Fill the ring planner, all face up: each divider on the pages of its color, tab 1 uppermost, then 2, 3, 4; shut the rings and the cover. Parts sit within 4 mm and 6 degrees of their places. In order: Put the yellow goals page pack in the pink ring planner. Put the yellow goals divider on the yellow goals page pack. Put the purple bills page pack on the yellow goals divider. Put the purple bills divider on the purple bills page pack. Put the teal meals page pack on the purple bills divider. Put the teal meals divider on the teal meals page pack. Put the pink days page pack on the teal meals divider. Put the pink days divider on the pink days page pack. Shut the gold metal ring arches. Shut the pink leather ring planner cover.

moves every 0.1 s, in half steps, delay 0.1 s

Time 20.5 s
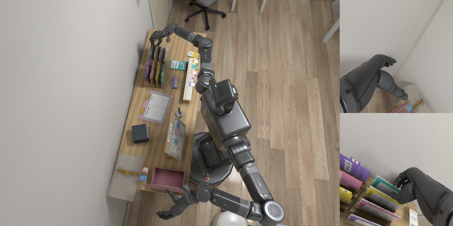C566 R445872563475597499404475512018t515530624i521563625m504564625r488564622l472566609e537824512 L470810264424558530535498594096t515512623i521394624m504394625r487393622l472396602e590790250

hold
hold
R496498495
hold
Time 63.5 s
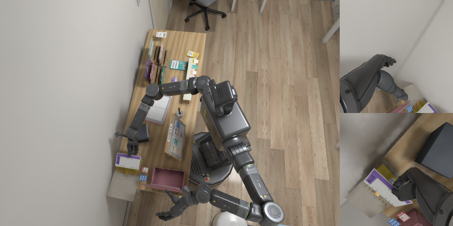C566 R402906346486554417491583555000t516540624i521552626m505551624r487549621l473549609e452837434 L470810263424558530535498594096t515512623i521394624m504394625r487393622l472396602e590790250

hold
hold
hold
R501498502
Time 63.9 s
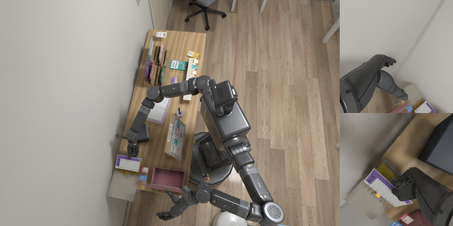C566 R401910344485553416493584554000t516540624i521552626m505551624r487549621l473549609e453839432 L470810264424558530535498594096t515512623i521394624m504394625r487393622l472396602e590790250

R501498502502502499500
R501496502501504497500
R500494504500504496500t500535481i497474486m500495498
hold
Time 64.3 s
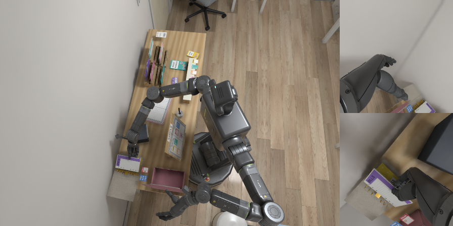C566 R401910344485553417494583555000t516540624i521552626m505551624r487549621l473549609e453839431 L470810264424558530535498594096t515512623i521394624m504394625r487393622l472396602e590790250

hold
hold
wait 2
R502498504
R504498507
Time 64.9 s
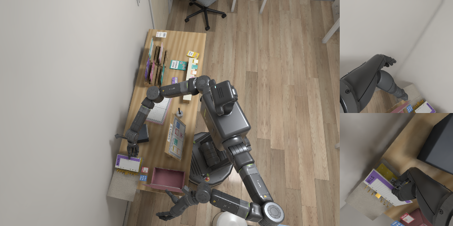C566 R401909344485554417496584555000t515540624i521552626m504551625r487549621l473549609e453839431 L470810264424558530535498594096t515512623i521394624m504394625r487393622l472396602e590790250

hold
hold
hold
hold
R501500502499500498500
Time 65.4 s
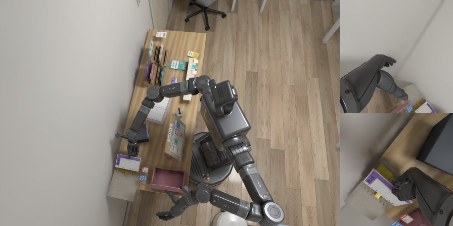C566 R401910345485554417496584555000t515540624i521552626m504551625r487549621l473549609e453839432 L470810264424558530535498594096t515512623i521394624m504394625r487393622l472396602e590790250

R501502502498500496500
R501508502497500495500
R501510502
R501512502499502498500
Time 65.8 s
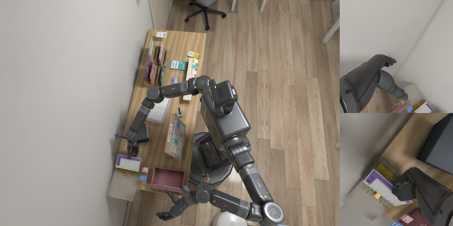C566 R401911345486553416498584554000t515540624i521552626m504551625r487549621l473549609e453839431 L470810264424558530535498594096t515512623i521394624m504394625r487393622l472396602e590790250

R501512502
R503518501r502495498
R501522502
hold
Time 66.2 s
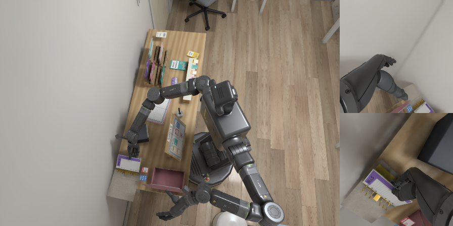C566 R401914345486553417499584554000t515540624i522552626m504551625r488550622l473549609e454841430 L470810264424558530535498594096t515512623i521394624m504394625r487393622l472396602e590790250

R501504502
hold
hold
Rt499519492i498486494m500497498r500497499
Rt500501500i500499500m500499500r500499500
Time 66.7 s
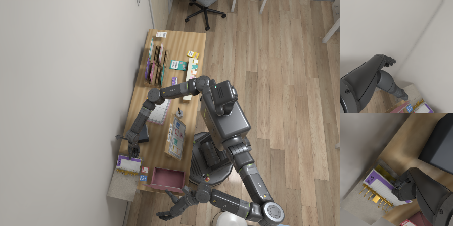C566 R401916345486553416499584554000t515540624i521552626m504551625r488550622l473549609e454843429 L470810264424558530535498594096t515512623i521394624m504394625r487393622l472396602e590790250

Rt500499500i500501500m500501500r500501500l500501500
Rt500499500i501501500m500502500r500502500l500502500
Rt500499500i501505501m500503500r500503500l500503500
Rt500499499i500505500m500503500r500504500l500504500
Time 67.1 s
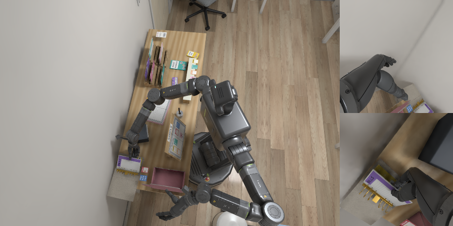C566 R401916345486553417499584554001t516536624i521552626m504553625r488551622l473550609e454843429 L470810264424558530535498594096t515512623i521394624m504394625r487393622l472396602e590790250

Rt500493499i500513500m500509500r500511500l500513500
Rt499491499i500515497m500509500r500511500
Rt499495500i500510498
Rt500499501i500502499l500505500
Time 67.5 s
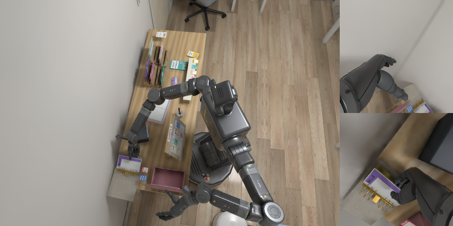C566 R401916345486553417499584554019t515529623i521564625m504562625r488562622l473562609e454843429 L470810264424558530535498594096t515512623i521394624m504394625r487393622l472396602e590790250

R501498502504502498500t500502501
R500500500513504494500r500500499
R498500496522508489500t500501500
R499500494530512488500
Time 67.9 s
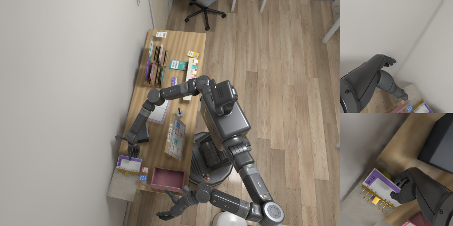C566 R401916345486558420502581558019t515530624i521564625m504563625r488564622l473566609e454842427 L470810264424558530535498594096t515512623i521394624m504394625r487393622l472396602e590790250

R499502498531514487500
R501502502531514487500
R503498514523510489500
R506492526513506494500
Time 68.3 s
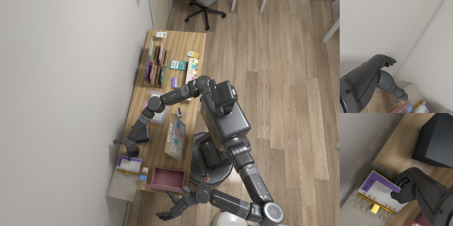C566 R401918345485575436515566574018t515530624i521564625m504563625r488564621l473566609e456839411 L470810263424558530535497594096t515512623i521394624m504394625r487393622l472396602e590790250

R506478535506500499500
R510454533503496501500
R513428531505488502500e478452555
R519408540509478505500e475440563
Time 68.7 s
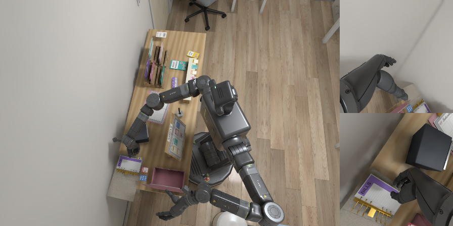C566 R402912351486577438515564576018t515530624i521564625m504563625r488564621l473566609e453837417 L470810264424558530535498594096t515512623i521394624m504394625r487393622l472396602e590789250

R525398550513470505500e479428571
R527398565516466505500
R526406576519464506500
R526418590520462508500
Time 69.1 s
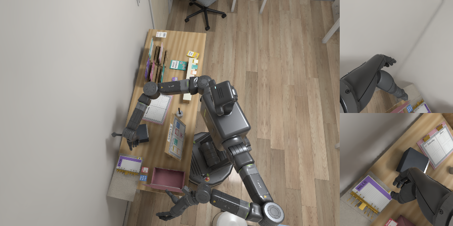C566 R407893361494582444496556583018t515530624i521564625m504563625r488564621l473566609e449824431 L470810264424558530535497594096t515512623i521394624m504394625r487393622l472396602e590790250

R526434599520462508500
R524450608518464509500
R522464614518466509500e523466598
R521476619519468511500e531470596
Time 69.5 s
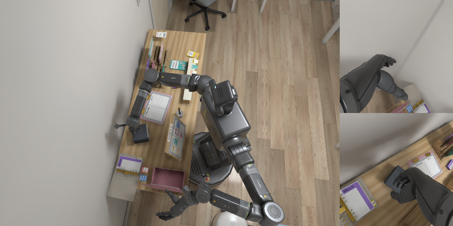C566 R412882381501589454472545585018t515530624i521564625m504563625r488564621l473566609e450815448 L470810264424558530535498594096t515512623i521394624m504394625r487393622l472396602e590790250

R521482621519468511500
R518486618517470512500
R519496620520470513500
R519492620520468514500
